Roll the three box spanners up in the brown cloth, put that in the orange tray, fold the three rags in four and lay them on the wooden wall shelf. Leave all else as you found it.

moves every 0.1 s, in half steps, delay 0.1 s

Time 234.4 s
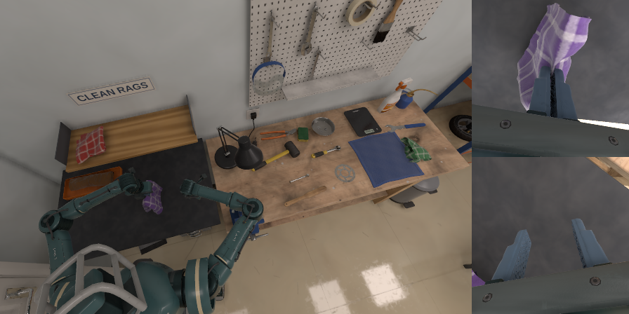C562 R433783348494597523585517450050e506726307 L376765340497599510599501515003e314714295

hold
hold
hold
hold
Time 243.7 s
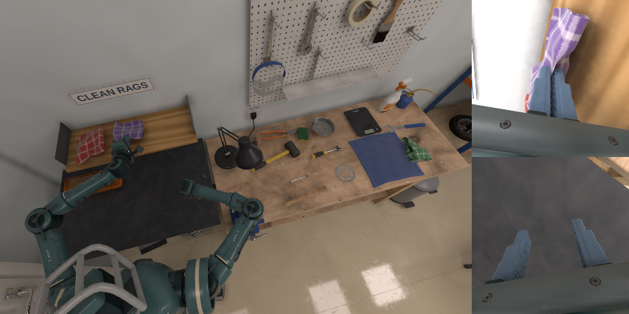C562 R433783348494597523585517450050e506727307 L363714391477534591508594467003e318696294

L510526469
L509524473
L505518481
L503512486
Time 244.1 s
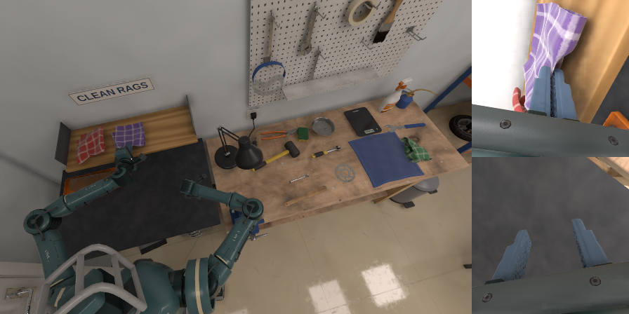C562 R433783348494597523585517450050e506727307 L365719385477534591508594467003e315698293

hold
hold
L500500500
hold
L500498500500502500515
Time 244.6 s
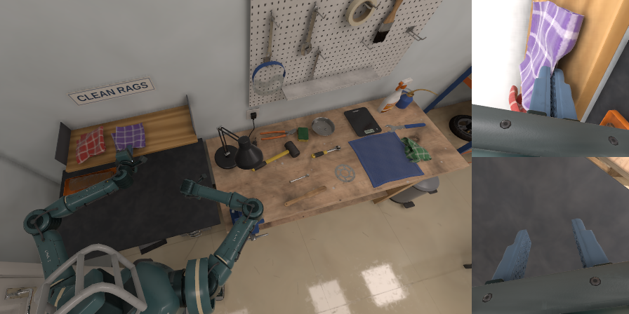C562 R433783348494597523585517450050e506727307 L365720384477535591508594466003e314699293

L500492502
L499488504
L499492504
L500496500
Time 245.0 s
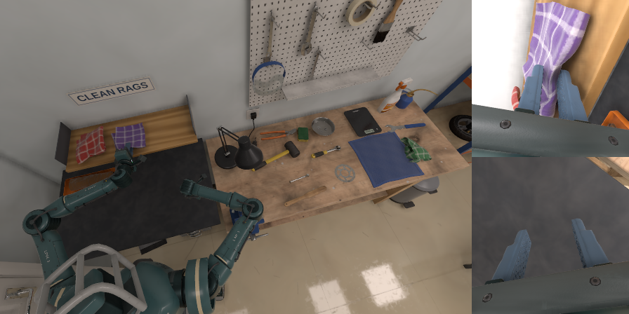C562 R433783348494597523585517450050e506727307 L365719384478535591508594466018e314698292

L501498494
L503498486
L506498477e497490495
L508498469e496486493
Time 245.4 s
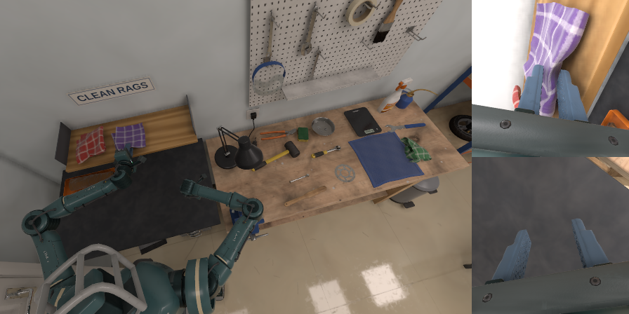C562 R433783348494597523585517450050e506727307 L366718381478534591508594466018e313697292

L507498473
L503498480
L503498486
L504500484500498498500
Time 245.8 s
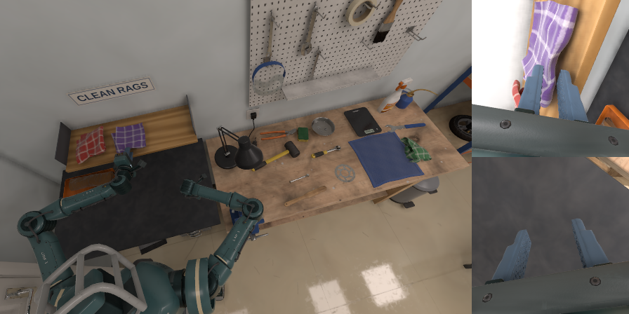C562 R433783348494597523585517450050e506727307 L367718377478534591508594466018e313696291

L507502473499498498500
L510504461499500498500
L511504457499500496500
L508504459497498495500
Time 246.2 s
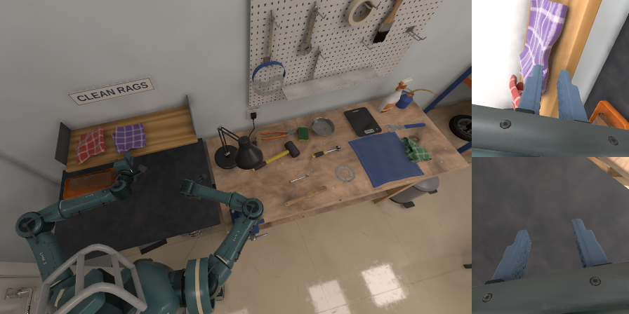C562 R433783348494597523585517450050e506727307 L368718370478535591510594466018e311695290

L506502468
L505502481
hold
hold
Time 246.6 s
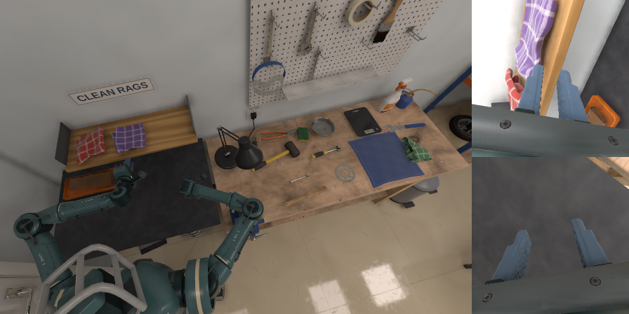C562 R433783348494597523585517450050e506727307 L369719364478537590512593465018e310695289

hold
R500498498500502500490 L500506492497500497522
R500492494 L497510481491498494500
R499486489500506502500 L492518467484496488500e490498491
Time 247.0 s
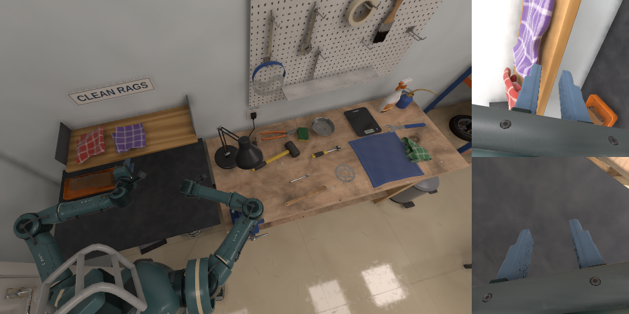C562 R433782347494597523585517450040e506726307 L369720363478539590513592463027e310695289

R499480487499508504500 L488526456479494484500e483498487
R498476485499510504500 L488530448477494484500
R498474483499512504500 L489532446476492482500
R498474483499512504500 L486534447474492481500
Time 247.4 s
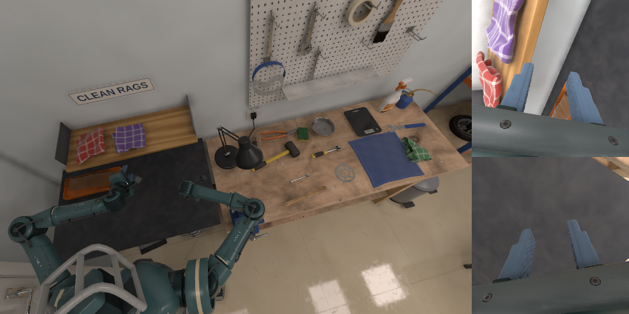C562 R433778344493597523581519444040e507725306 L367725353480555581525583450040e306696287

R498474483499512504500 L485538451473492483500
R496474483499512504500 L484544455473492485500
R498476483499510504500 L484548459473490485500
R498476483499510504500 L481548460472490487500
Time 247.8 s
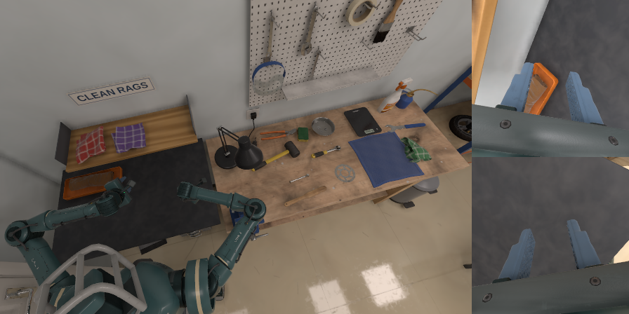C562 R432772340492597523575521437040e508723306 L364734342483572567538568437040e301699284

R498474483499512504500 L481548460472492487500
R496474483499512504500 L482550458473492485500
R496474483499512504500 L484550459473490485500e478518482
R498474483499512504500 L484548459473490485500
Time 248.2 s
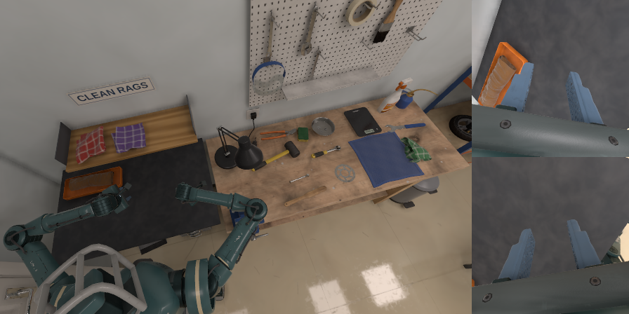C562 R432766336491597524568523431040e509721305 L360745333488586550549549428040e296704281

R498474483497510503500 L484548459472490487500
R498476483497510503500 L483546461474492487500
R498480485499510504500 L484542463476492488500
R499486489 L488532472482494489500
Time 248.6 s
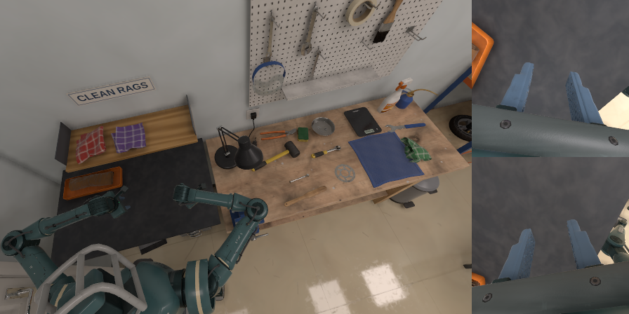C562 R431760332490597523561524425040e509719305 L355756323495596529559526424040e290710276

R500490494500504502500 L494520484489496493500
L498508493
L500502498498500500500
L500500500
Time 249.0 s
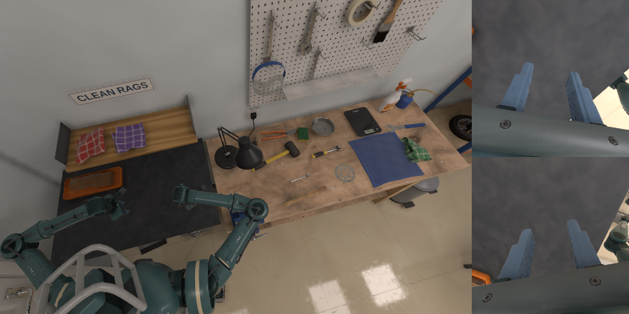C562 R431759332490597524559525423040e509718305 L355759321498597524561521423040e289712274

hold
B499500500
B492497503
B479492509
B465487515
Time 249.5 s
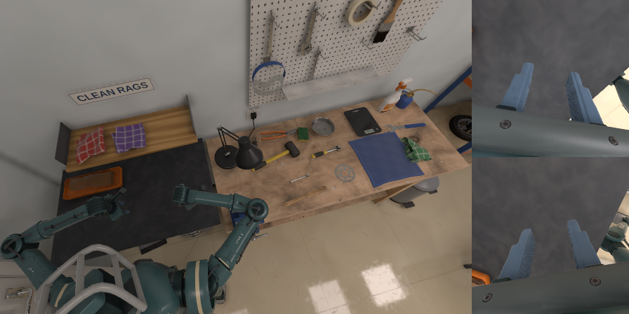C562 R431759331490597523560524424040e509718304 L355759320498597523561520423040e289712273

B454484519
B448482521
B447481521
B452483519
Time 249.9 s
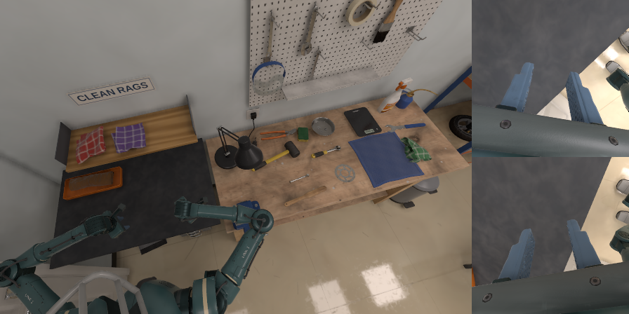C562 R434759314489597523564525427040e514718292 L359759299496597523565520427040e296712249

B462486516
B475491511
B489496505
hold
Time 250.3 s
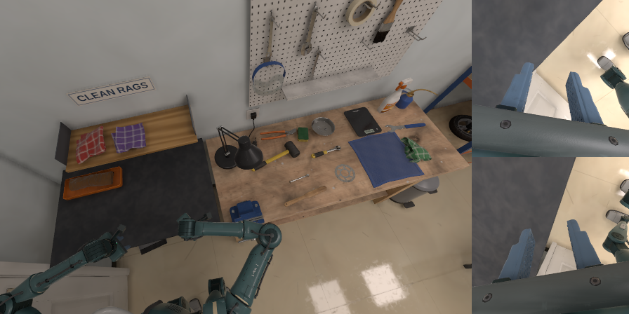C562 R439759298487597523567525430040e519718280 L364759279495597524569521430040e304712226

B502499499
B501497499
B500496500
B500495500
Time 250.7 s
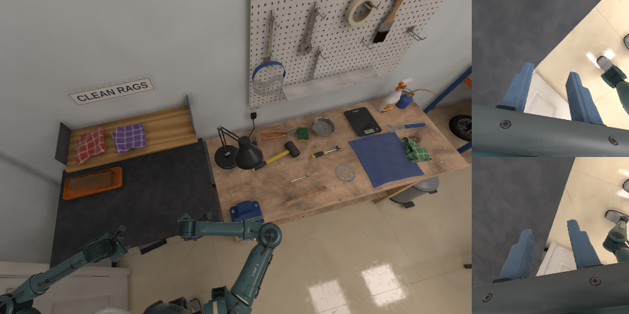C562 R439759299488597522567525430040e520718281 L364759281495597523569520430040e304712227

B500494500
B499492500
B499491500
B500490500
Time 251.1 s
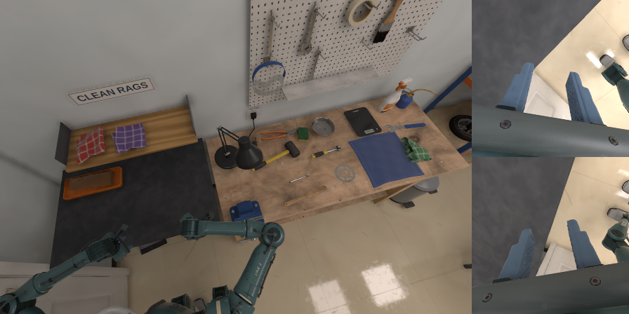C562 R442759300488597522567525430040e522718282 L367759281495597523569520430040e307712227

B500489500
B500488500
B500487500
B500486500
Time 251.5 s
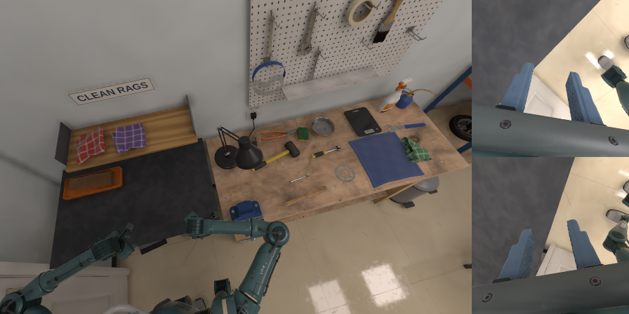C562 R447759301488597522567525430040e527718283 L372759282495597523569520430040e311712228

B500485500
B500483500
B500482500
B500481500
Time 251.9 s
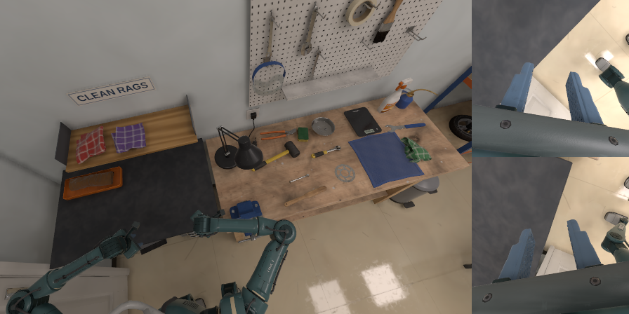C562 R453759302488597522567525430040e534718284 L378759284495597523569520430040e318712230

B500481500
B500480500
B500478500
B500477500
